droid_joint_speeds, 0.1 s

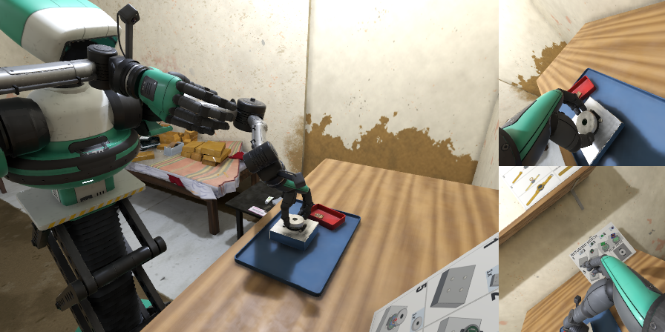R joints 120 27 -84 127 -136 78 -15, 450 116 399, 43 83 -35, 88 -48 -6, 96, tips 15 -12 123, 21 106 124, 4 106 125, -13 107 122, -28 104 102. L joints 73 60 -75 110 46 -110 123, 482 330 60, -1 0 -100, -18 -98 0, 43, tips 16 -17 124, 24 -74 125, 6 -75 125, -10 -43 56, -22 -42 51. Torso joints 223. Base. Camera 851 -250 502, -62 68 -39, 75 66 -3

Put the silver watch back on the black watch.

[0.00, 0.00, 0.00, 0.00, 0.00, 0.00, 0.00, 0.00, 0.000, 0.000, 0.000, 0.000, 0.000, 0.000, 0.000, 0.000, 0.000, 0.000, 0.000, 0.000, 0.000, 0.000, 0.000, -0.02, 0.00, -0.01, 0.01, -0.01, 0.01, 0.02, 0.71, 0.000, 0.000, 0.000, 0.000, 0.000, 0.000, 0.000, 0.000, 0.000, 0.000, 0.000, 0.000, 0.000, 0.000, 0.000, 0.000, 0.000, 0.000, 0.00]
